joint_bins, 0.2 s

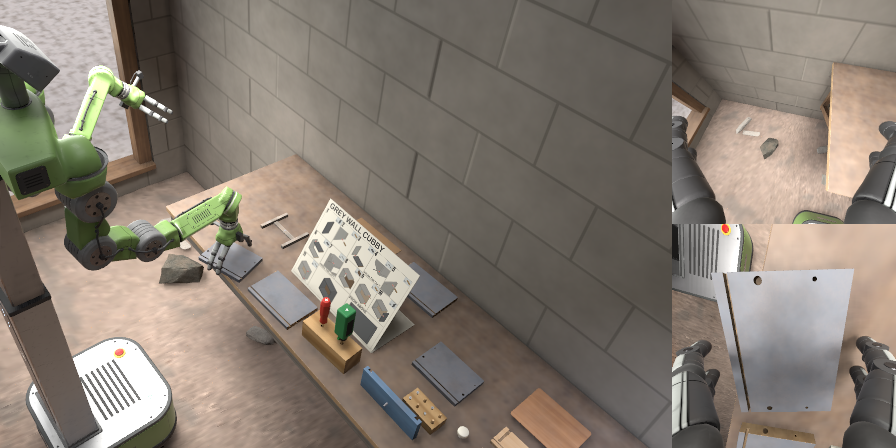R joints -6 -8 58 43 37 -113 26, 513 -151 821, -1 0 -100, 96 29 -1, 126, tips 18 -86 140, 18 85 140, -18 85 140, -18 -85 140. L joints 30 -26 82 74 47 -105 108, 554 402 1120, 70 12 -71, 18 -98 0, 126, tips 18 101 127, 18 -102 128, -18 -102 128, -18 102 128. Torso joints 758. Base. Camera -258 -1411 2340, 52 52 -67, 75 -65 8

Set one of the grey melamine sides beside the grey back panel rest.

128 129 124 127 125 133 125 255 128 128 128 128 128 128 128 128 128 128 128 128 128 128 128 128 128 128 128 255 128 128 128 128 128 128 128 128 128 128 128 128 128 128 128 128
